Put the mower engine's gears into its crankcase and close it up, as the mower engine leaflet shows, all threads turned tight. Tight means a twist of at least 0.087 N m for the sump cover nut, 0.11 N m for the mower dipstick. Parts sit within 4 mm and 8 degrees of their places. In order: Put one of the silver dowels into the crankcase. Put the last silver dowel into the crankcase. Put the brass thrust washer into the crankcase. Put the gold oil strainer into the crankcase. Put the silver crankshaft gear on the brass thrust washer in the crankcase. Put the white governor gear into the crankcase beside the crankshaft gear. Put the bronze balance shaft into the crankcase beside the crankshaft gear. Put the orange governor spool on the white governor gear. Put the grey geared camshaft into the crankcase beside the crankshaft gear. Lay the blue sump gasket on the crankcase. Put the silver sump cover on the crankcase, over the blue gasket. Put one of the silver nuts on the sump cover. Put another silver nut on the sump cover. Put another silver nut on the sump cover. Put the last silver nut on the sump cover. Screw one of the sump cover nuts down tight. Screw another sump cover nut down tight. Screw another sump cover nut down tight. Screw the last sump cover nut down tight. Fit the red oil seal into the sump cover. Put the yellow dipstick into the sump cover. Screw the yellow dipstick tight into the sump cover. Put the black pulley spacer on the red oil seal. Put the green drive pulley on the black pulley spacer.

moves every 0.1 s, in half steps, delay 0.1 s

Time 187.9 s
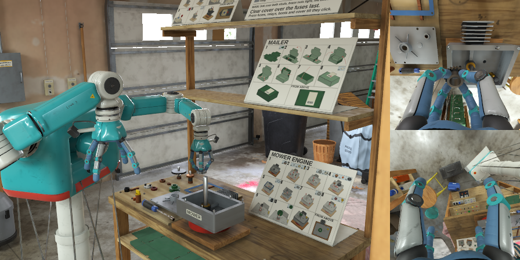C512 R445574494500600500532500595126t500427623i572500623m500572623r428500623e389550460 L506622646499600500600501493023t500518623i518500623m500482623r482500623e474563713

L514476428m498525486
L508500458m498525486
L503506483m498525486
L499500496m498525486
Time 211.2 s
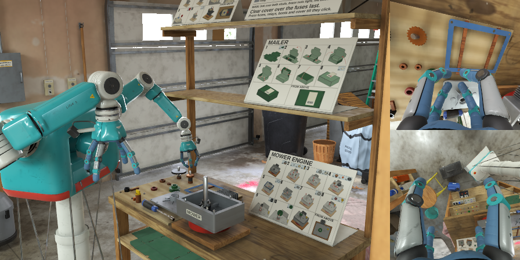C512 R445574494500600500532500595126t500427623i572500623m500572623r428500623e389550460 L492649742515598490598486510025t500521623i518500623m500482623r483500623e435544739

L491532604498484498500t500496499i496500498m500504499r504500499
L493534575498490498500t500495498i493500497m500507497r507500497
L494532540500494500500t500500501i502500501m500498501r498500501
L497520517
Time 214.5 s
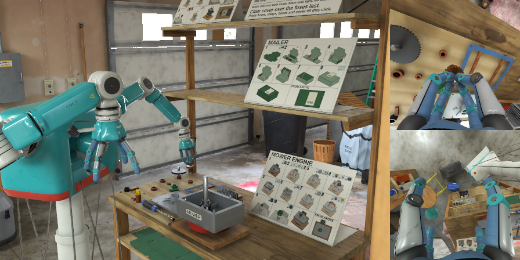C512 R445574494500600500532500595126t500427623i572500623m500572623r428500623e389550460 L491649756518598491596485525006t500509622i509500623m500490623r490500622e434548740

L502472383
L503472385
L504472383500502500500
L505472385
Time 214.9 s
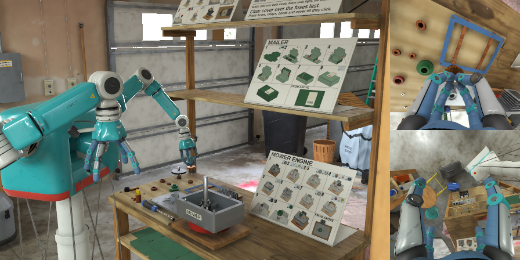C512 R445574494500600499532500595126t500427623i572500623m500572623r428500623e389550460 L493643731518598490596485525006t500509622i509500623m500490623r490500622e435537736

L502474383498500500500
L503474385
L505474385
L505472385500500500500
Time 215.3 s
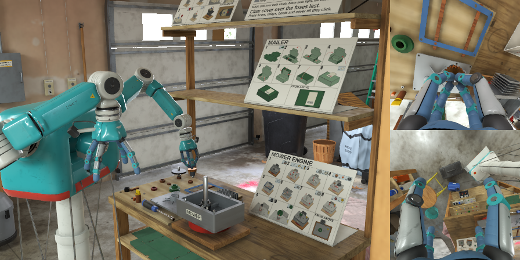C512 R445574494500600500532500595126t500427623i572500623m500572623r428500623e389550460 L495638705518598490596485524006t500509622i509500623m500490623r490500622e436538736

L505472385e525588513
L505472385e541598500
L505474385
L502474383
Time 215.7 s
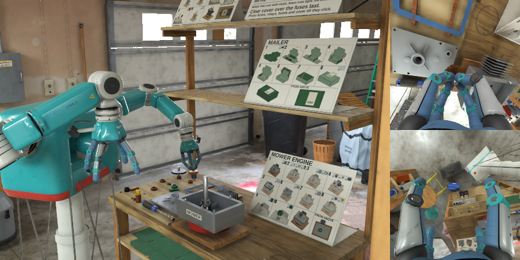C512 R445574494500600500532500595126t500427623i572500623m500572623r428500623e389550460 L496633679517598490596485524006t500509622i509500623m500490623r490500622e441556738

L503472385
L503474385500502498500
L505486385
L504506389
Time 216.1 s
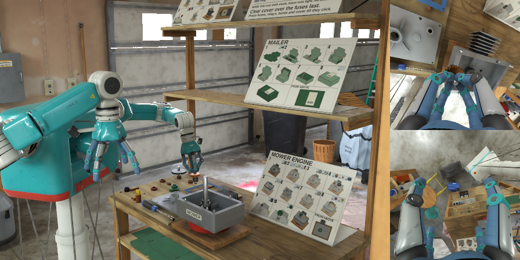C512 R445574494500600500532500595126t500427623i572500623m500572623r428500623e389550460 L498628653518598489596485523006t500509622i509500623m500490623r490500622e458576728

L501540414
L499568447
L499568476
L496550493
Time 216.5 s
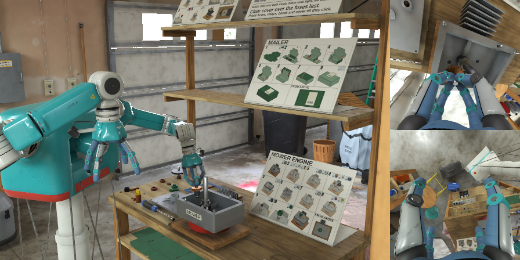C512 R446574494500600500532500595126t500427623i572500623m500572623r428500623e389550460 L499639637517598490596485523006t500509622i509500623m500490623r490500622e468590712

L498524500
L498506500
hold
hold
hold
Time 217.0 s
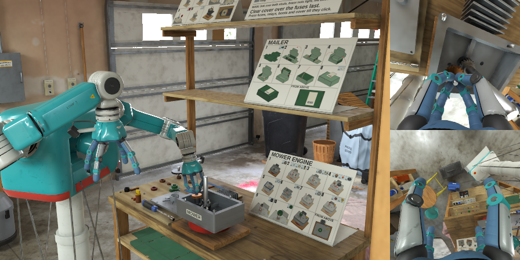C512 R446574494500600500532500595126t500427623i572500623m500572623r428500623e389550460 L499644637518598489596485523006t500509622i509500623m500490623r490500622e467594711

hold
L500508500504500509500
L500518502508500517500
L500516500504500511500
L500510500
